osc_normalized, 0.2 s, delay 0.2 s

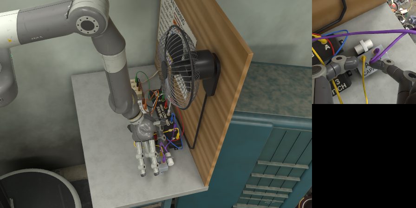R 622 -225 64, 45 -35 -82, -62 -79 0, 20, tips 0 -22 158, 30 125 157, 0 20 160, -30 125 157. Base. Camera 223 -959 1211, 30 62 -73, 93 -37 7

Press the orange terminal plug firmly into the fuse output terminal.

[-0.074, 0.059, 0.104, -0.059, -0.082, 0.003, 0.74, 0.000, 0.000, 0.000, 0.000, 0.000, 0.000, 0.000, 0.000, 0.000, 0.000, 0.000, 0.000, 0.000, 0.000, 0.000]
